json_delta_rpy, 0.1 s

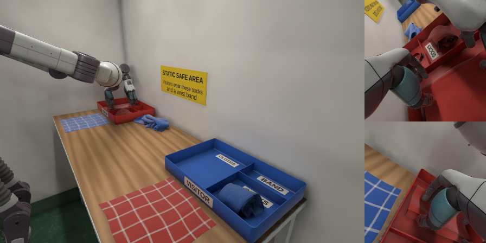R 665 288 65, 0 4 -100, 0 100 4, 42, tips 22 27 153, 30 89 155, 6 89 154. L 824 289 61, 8 4 -100, -1 100 4, 43, tips 21 -26 153, 30 -90 154, 6 -89 154. Base. Camera 265 -1159 477, 55 75 -36, 81 -59 1

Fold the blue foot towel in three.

{"right": {"position": {"x": -1.2, "y": -5.3, "z": 10.3}, "rotation": {"roll": 0.2, "pitch": -0.2, "yaw": -1.0}}, "left": {"position": {"x": -2.3, "y": 0.0, "z": 10.1}, "rotation": {"roll": 0.0, "pitch": 0.0, "yaw": 0.7}}}
